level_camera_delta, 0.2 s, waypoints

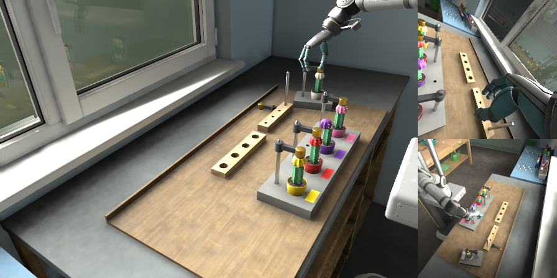R 324 385 1065, 2 99 -15, -100 1 -6, 30, tips 13 18 105, 20 60 106, 5 60 105. Base. Camera 615, -3 52 86, 100 5 0

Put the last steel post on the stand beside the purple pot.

R476496556507553500499t500501500i500500500m500500500 B500500500
